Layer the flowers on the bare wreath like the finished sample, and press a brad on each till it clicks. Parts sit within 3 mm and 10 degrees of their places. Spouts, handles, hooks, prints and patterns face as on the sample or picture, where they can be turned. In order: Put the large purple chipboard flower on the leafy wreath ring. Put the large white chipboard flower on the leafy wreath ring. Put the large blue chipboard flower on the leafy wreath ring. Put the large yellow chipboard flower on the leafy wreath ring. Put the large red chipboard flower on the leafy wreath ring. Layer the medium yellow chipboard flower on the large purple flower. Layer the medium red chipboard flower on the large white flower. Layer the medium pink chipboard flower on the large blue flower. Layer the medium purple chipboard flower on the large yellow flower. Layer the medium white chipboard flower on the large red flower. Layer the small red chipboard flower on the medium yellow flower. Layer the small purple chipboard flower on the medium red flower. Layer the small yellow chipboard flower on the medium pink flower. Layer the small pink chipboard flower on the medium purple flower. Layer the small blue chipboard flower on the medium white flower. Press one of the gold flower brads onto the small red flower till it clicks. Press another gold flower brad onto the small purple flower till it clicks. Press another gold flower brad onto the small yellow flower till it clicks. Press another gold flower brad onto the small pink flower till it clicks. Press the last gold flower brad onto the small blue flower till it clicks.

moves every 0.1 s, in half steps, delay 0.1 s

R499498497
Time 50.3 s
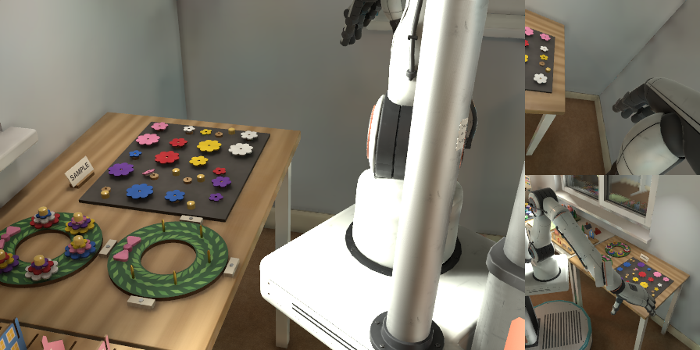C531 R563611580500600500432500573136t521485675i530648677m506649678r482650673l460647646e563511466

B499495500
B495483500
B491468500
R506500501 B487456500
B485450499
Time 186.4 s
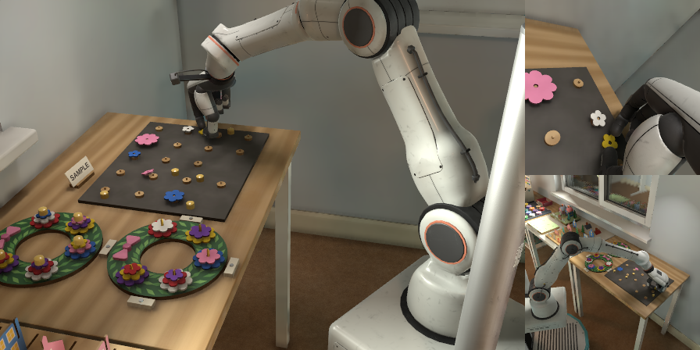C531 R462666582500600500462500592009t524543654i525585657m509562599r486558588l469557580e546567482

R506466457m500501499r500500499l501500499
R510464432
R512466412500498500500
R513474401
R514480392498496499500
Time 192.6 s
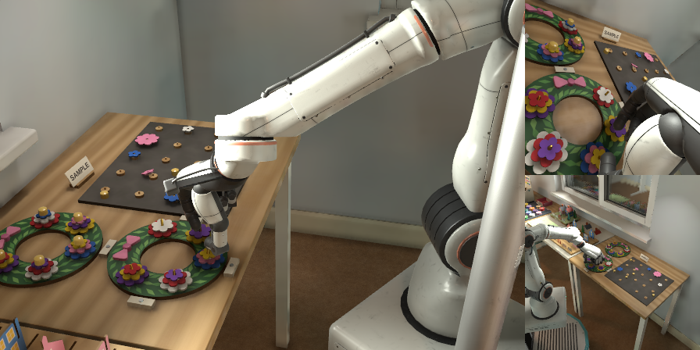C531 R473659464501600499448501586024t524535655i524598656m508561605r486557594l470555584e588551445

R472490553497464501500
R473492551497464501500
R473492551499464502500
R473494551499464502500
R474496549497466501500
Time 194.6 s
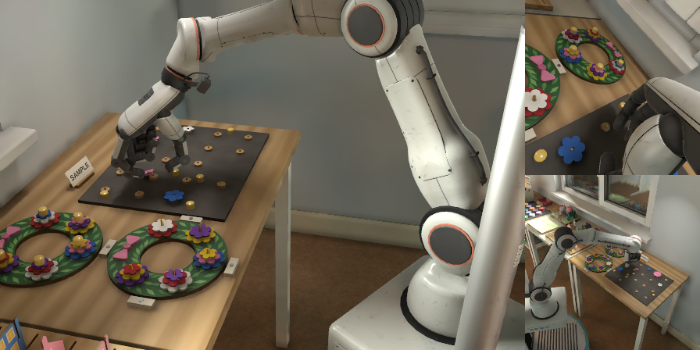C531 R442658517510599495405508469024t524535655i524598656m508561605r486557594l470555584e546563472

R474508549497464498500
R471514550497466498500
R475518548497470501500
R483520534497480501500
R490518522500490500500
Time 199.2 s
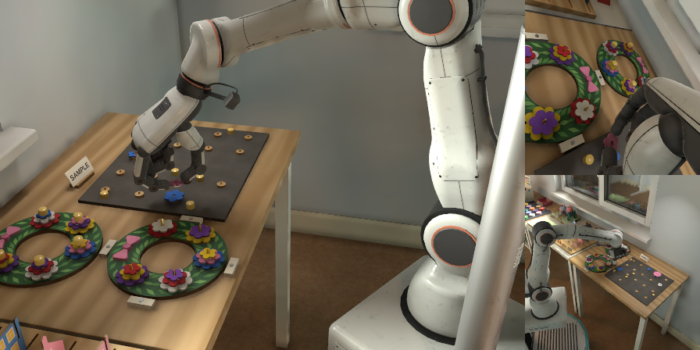C531 R458653495509599514407514465010t524543655i525586657m509562598r486558587l469557579e563553456

R551510421512516503500
R542514436509514501500
R527516458504508500500
R516514477
hold
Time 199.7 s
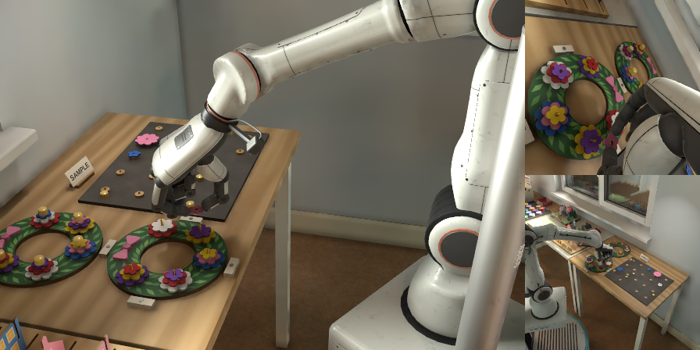C531 R468656479510597522404515478010t524543655i525586657m509562598r486558587l469557579e583551444

hold
R502500501
hold
R501500498
R503502495
R505506491
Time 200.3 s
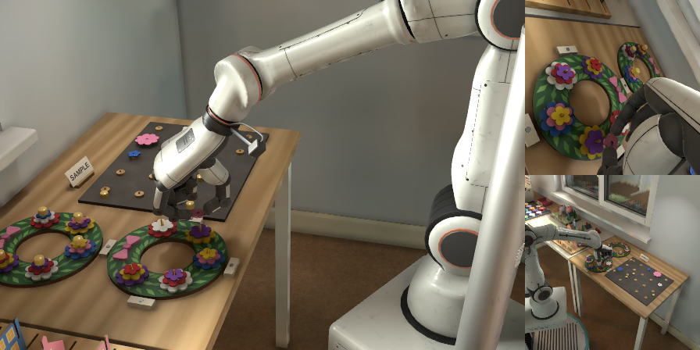C531 R469657478510597522404515477010t524543655i525586657m509562598r486558587l469557579e584551444

R505508491
R503508495
R501510498
R502512501
R502512501
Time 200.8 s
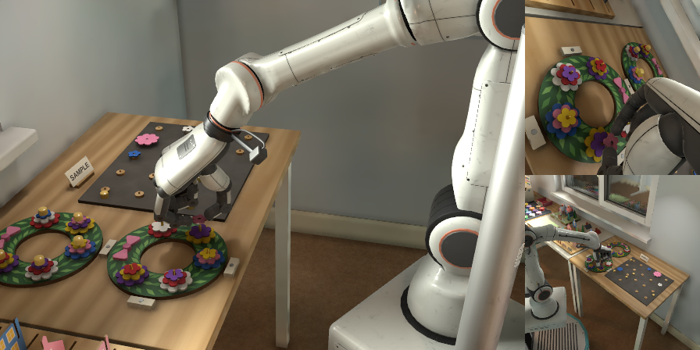C531 R469659476510597522404515477010t524543655i525586657m509562598r486558587l469557579e584551444

R502512501
R502514501
R502512501
hold
hold
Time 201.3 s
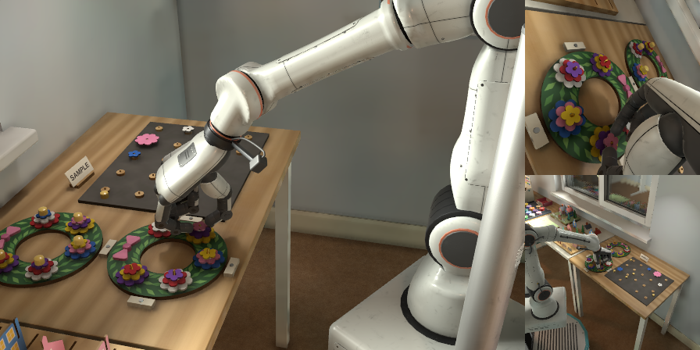C531 R469663476510597522404515477010t524543655i525586657m509562598r486558587l469557579e582551444

hold
hold
Rt501502499i500499500
Rt500501500
Rt500499500i500501500
Rt500498500
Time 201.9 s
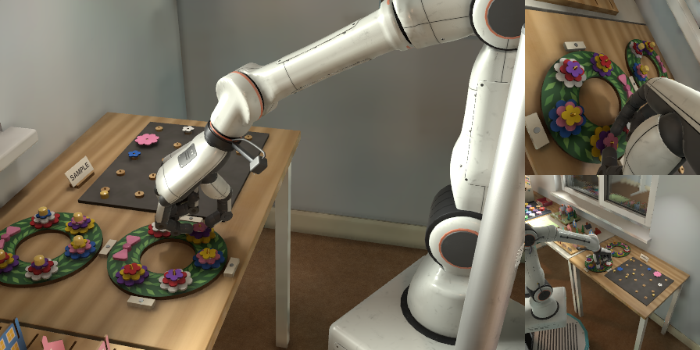C531 R469663476510597522404515477010t524543655i525586657m509562598r486558587l469557579e582551444

Rt500497500i500502500
Rt500497500i500503500
Rt499495500i499507500m500500501r500500501l500500501
Rt499493500i498510499m500500504r500500503l500500502
Rt500496500m500500506
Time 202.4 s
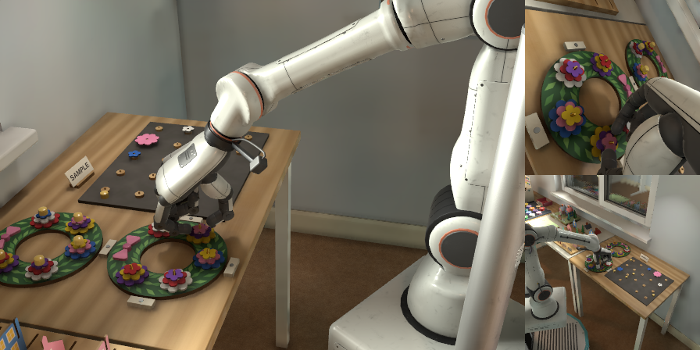C531 R469663476510597522404515477016t524539655i525590657m509562598r486558587l469557579e582551444

Rr500500503l500500502
Ri500501500m500500503r500500503l500500502
Rr500500503
R500496500m500500501l501499502
R500490500r500500502
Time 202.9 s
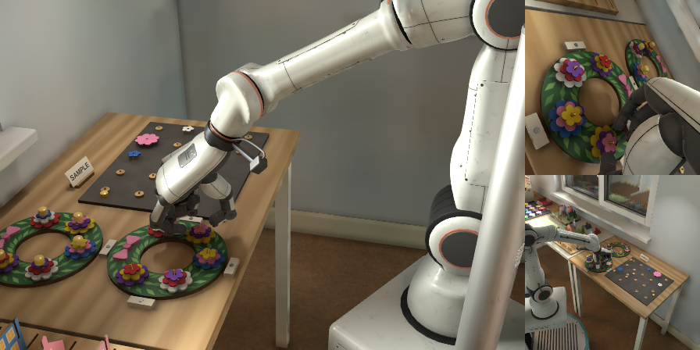C531 R469663476510597522404515477024t524535655i524598656m509562604r486558592l469557582e582551444

R499482506
R489476523l501499501
R475474543500504500500
R462480566496510502500
R452484583494514506500
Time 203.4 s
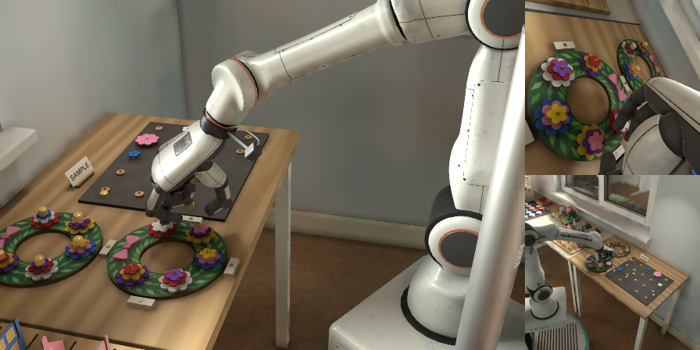C531 R466659481510597522403515478024t524535655i524598656m509562605r486557594l470555584e580551445

R447488592494516506500
R446490593494518506500
R446494596493520508500
R445496595493520508500
R445498595495518509500
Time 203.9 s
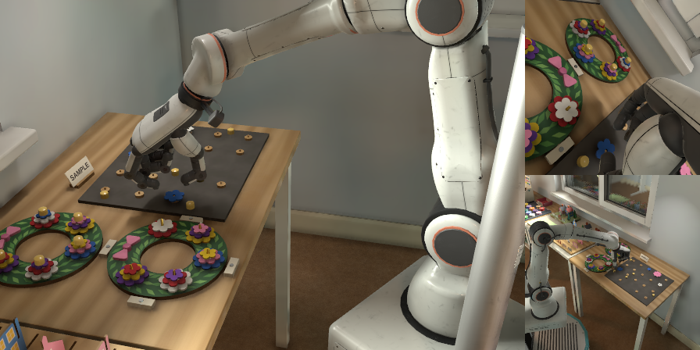C531 R452656505509599513401510493024t524535655i524598656m509562605r486557594l470555584e563553455

R446498593495518509500
R446500593495518509500
R445502595496520507500
R445506595495520509500
R446508593495518509500
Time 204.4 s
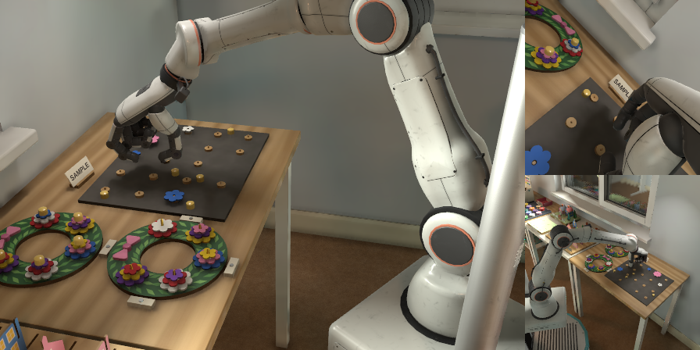C531 R437657530505600505401505510024t524535655i524598656m509562605r486557594l470555584e547562470

R453512581496516507500
R459516571498514508500
R472518548500510507500
R485516526
R492508509
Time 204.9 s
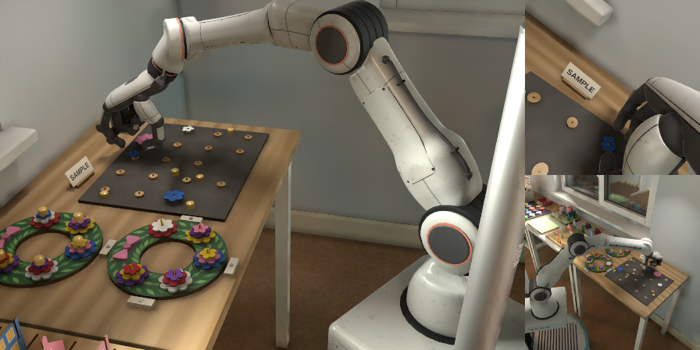C531 R425661551501600499403501523024t524535655i524598656m509562605r486557594l470555584e535574483

hold
hold
hold
R501498498500500500500
hold
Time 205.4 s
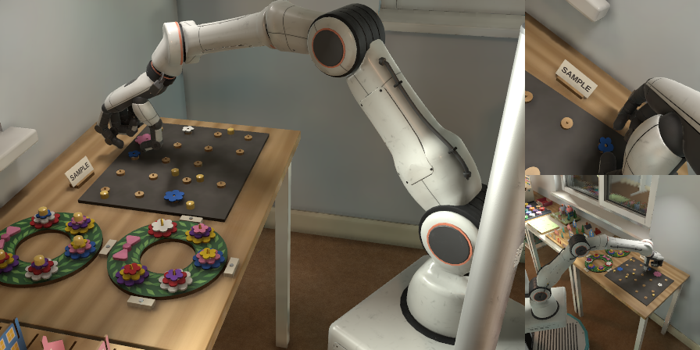C531 R423662552500600500403500523024t524535655i524598656m509562605r486557594l470555584e534575484

R503504499t500506500i500495501
R503510499
R503516499i500495500
R504518498i501494500
R503512499t500501500i501494500
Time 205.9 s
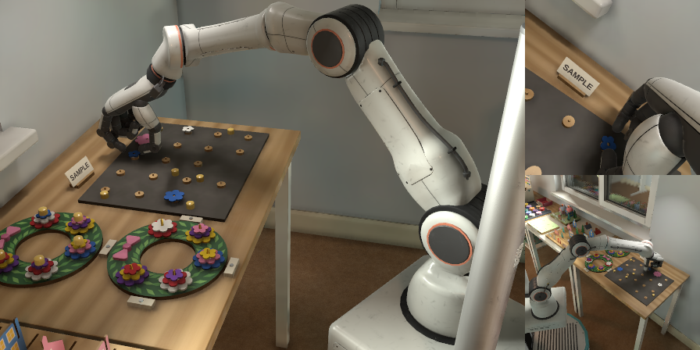C531 R423665552500600500403500523016t524540655i524594657m509562605r486557594l470555584e534576484

R500504500t500501500i501495500
Rt500503500i500494500
Rt500504500i500494500
Rt500500499i500498499r500500499
Rt500501499m500500497r500500497l500501498
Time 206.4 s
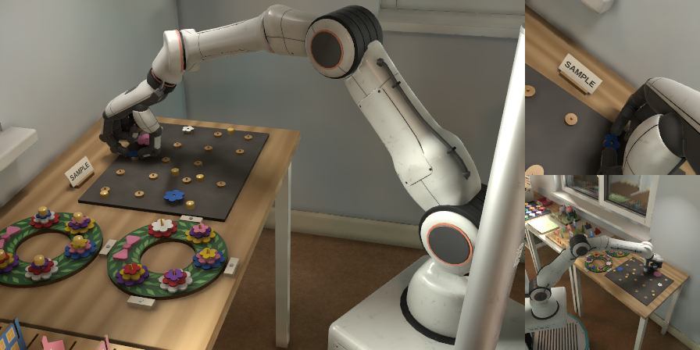C531 R423667552500600500403500523011t524542655i525587658m509562605r486557594l470555584e533576484

Rm500500496r500500496l500501497
Rt501504499i501497499m500500496r500500496l501500496
R502496501m500500496r500500496l501500497
hold
R501494498
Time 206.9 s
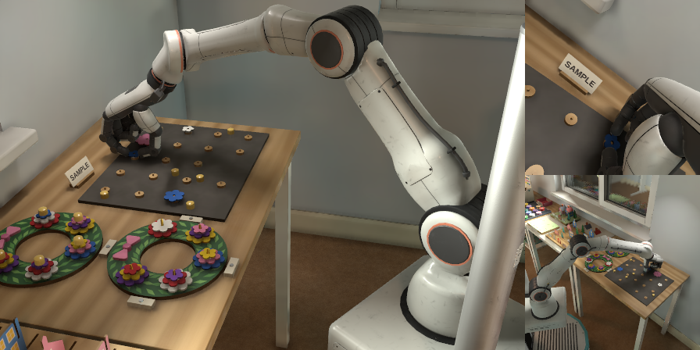C531 R423667552500600500403500523010t524542655i525586657m509562600r486557589l470556580e533576484

R501496498r500501498l500501499
R503490499
R502482501
R505470491
R511462477500502500500
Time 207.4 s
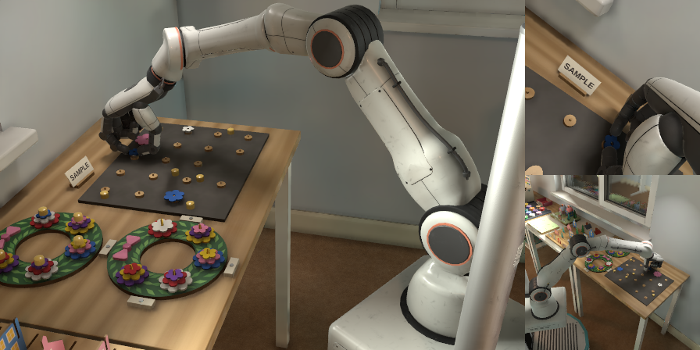C531 R423665552500600500403500523009t525543655i526586657m509562598r486558587l470557579e534576484

R521458452500506500500
R531464428500510500500
R538470411500514500500
R540478403500514500500
R541486401498514499500
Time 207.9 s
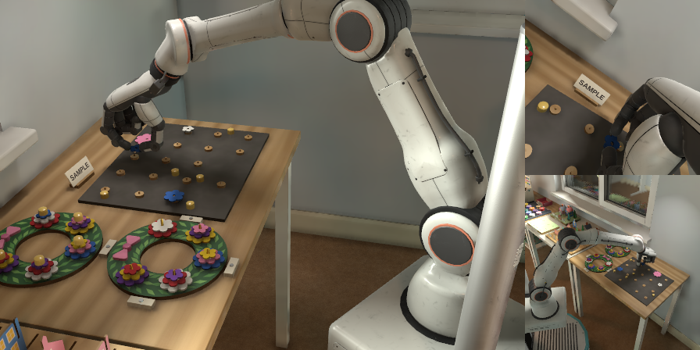C531 R429655537499600501405499531009t525543655i526586657m509562598r486558587l470557579e543564472

R542490400499514497500
R542492400499514497500
R541496399499516497500
R540500400498516499500
R541502401498514499500
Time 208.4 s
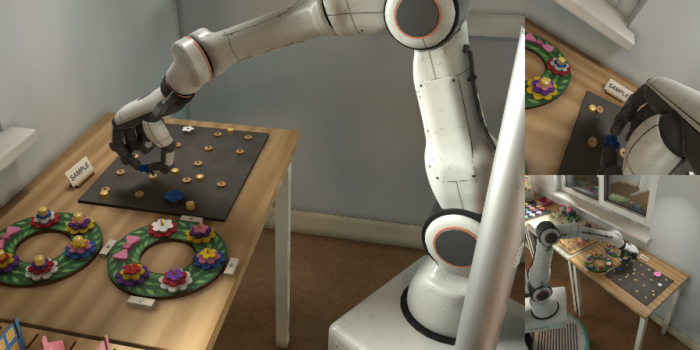C531 R440653510499600501410499544009t525543655i526586657m509562598r486558587l470557579e560554455

R541506406499512497500
R535510416499512497500
R527514434498510496500
R517516459
R509512477498502499500
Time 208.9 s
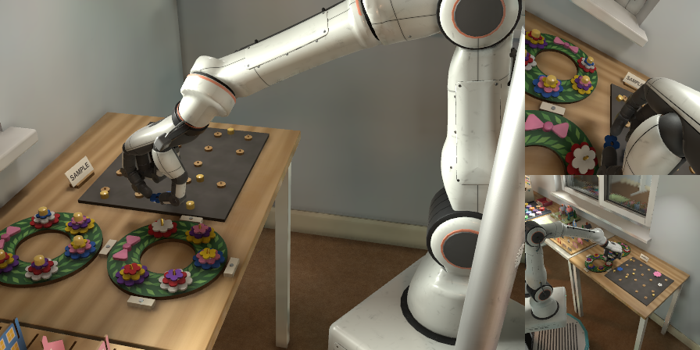C531 R449655487499600501416499555009t525543655i526586657m509562598r486558587l470557579e572551447

hold
R503500499
hold
hold
R504502493498504496500
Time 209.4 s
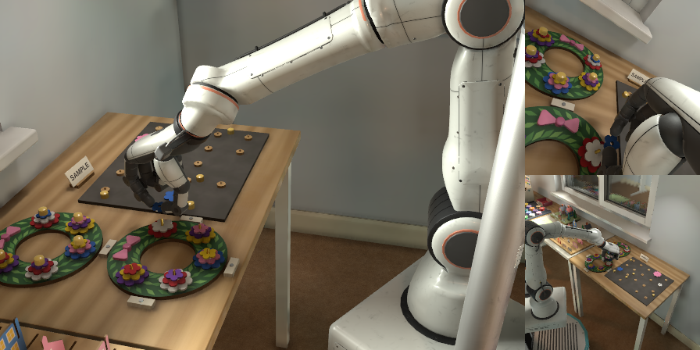C531 R450657483500600500417500555009t525543655i526586657m509562598r486558587l470557579e573551446

R506504485496510495500
R505506487498510496500
R505508491498506499500
R503508495
R503508499
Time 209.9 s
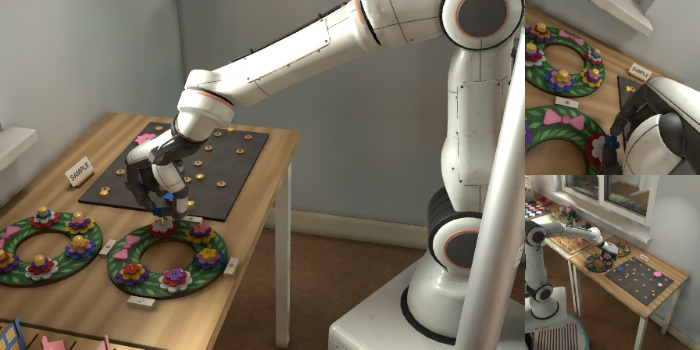C531 R451659481502600498420503560009t525543655i526586657m509562598r486558587l470557579e572551446

R502510501
R502512501
R502512501
R502512501
R502512501
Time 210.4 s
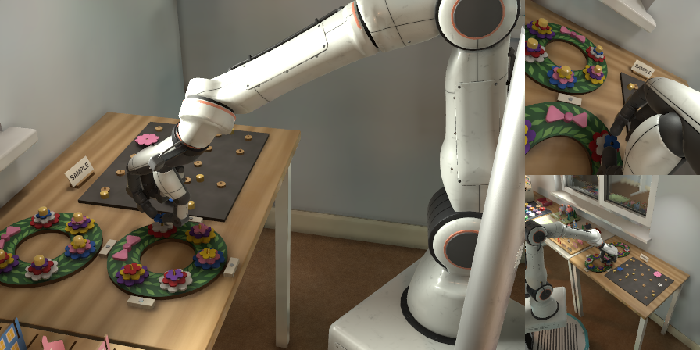C531 R451662481502600498420503560009t525543655i526586657m509562598r486558587l470557579e571551447

R502510501
hold
hold
R503498499
hold
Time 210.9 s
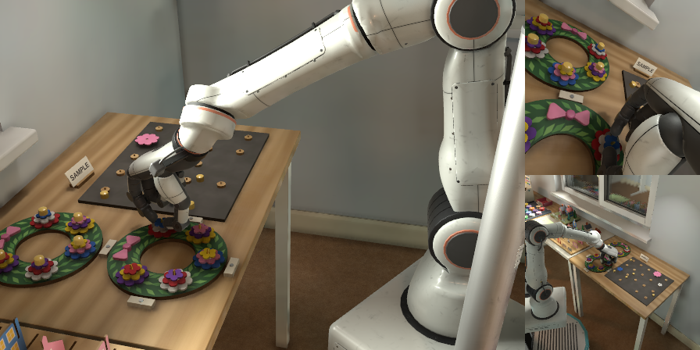C531 R451664481502600498420503560009t525543655i526586657m509562598r486558587l470557579e569551447

Rt500501499m500500499
Rt500501500i500499500m500500499
Rt500499500i500501500m500500501
Rt500498500m500500501
R502498501t500497500i500502500
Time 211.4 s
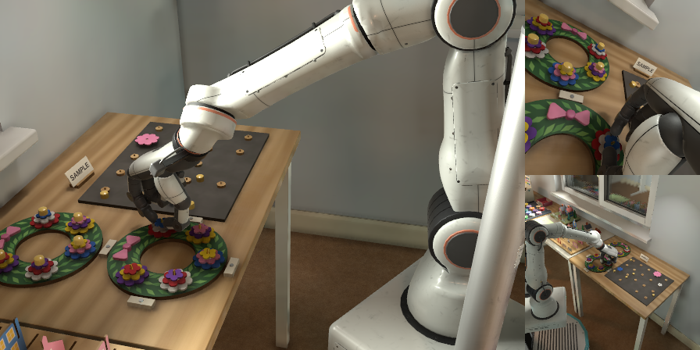C531 R451664481502600498420503560010t524543655i526586657m509562598r486558587l470557579e570551447

Rt500497500i500503500
Rt500495500i499507500m500500501r500500501l500500501
Rt500498500m500500504r500500503l500500502
Rm500500505r500498504l501498504
Rt500501500m499500505r500499504l501498504
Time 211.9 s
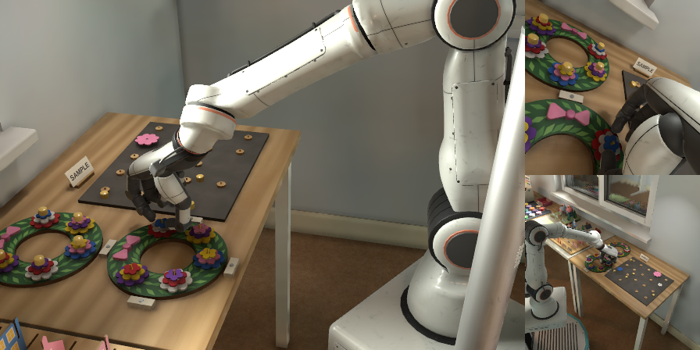C531 R451664481502600498420503560018t524538654i525593657m509562600r486558588l469557579e570551447

R502496501t500501500r500500503l501499503
R503488502r500500502l500500502
R504480505500498500500r500500502
R510480515500488500500
R514484524500476500500
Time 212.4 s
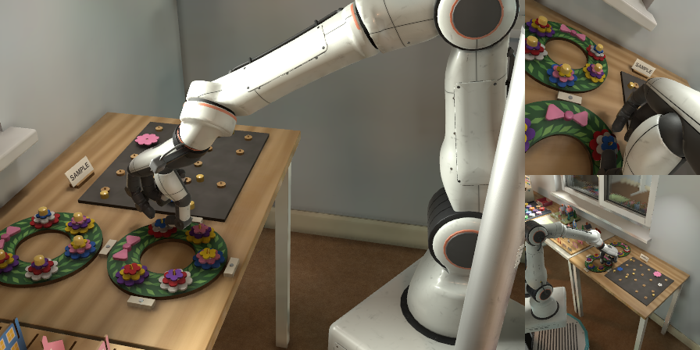C531 R451662481502600498420503560018t524539655i525594657m508562605r486557593l470555584e571551447

R514488527500470500500
R514492524500470500500
R515496522499470502500
R515498522501468503500
R513498521501468503500
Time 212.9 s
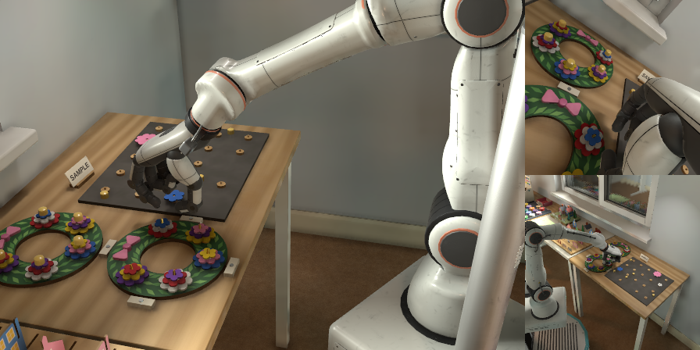C531 R455660487502600499407503537018t524539655i525594657m508562605r486557594l470555584e574551447

R512498523500468500500
R512498523500468500500
R514502524499466502500
R514502524499462502500
R514504527499460502500
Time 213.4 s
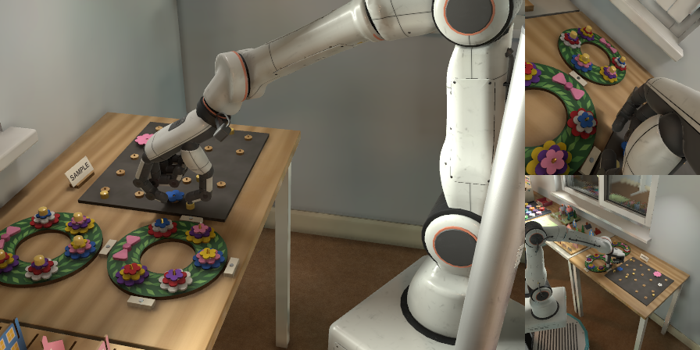C531 R458660494501600500400501508018t524539655i525594657m508562605r486557594l470555584e572551450

R514506527499462502500
R513510521500466500500
R511514518500472500500
R507512511500484500500
R504504505500494500500
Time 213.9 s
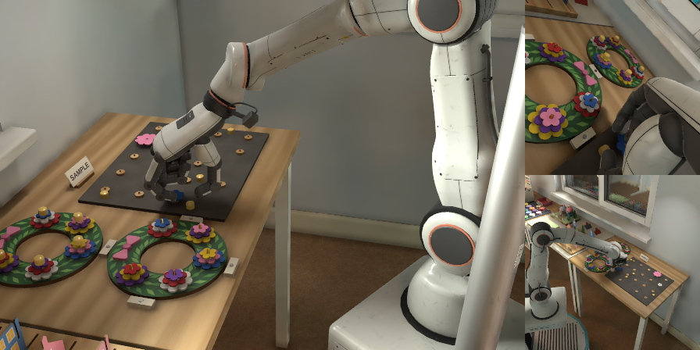C531 R461662500500600500403500475018t524539655i525594657m508562605r486557594l470555584e566553456

hold
hold
R503506499t500502500i500498499
R503514499t500505500i500494499
R503516499
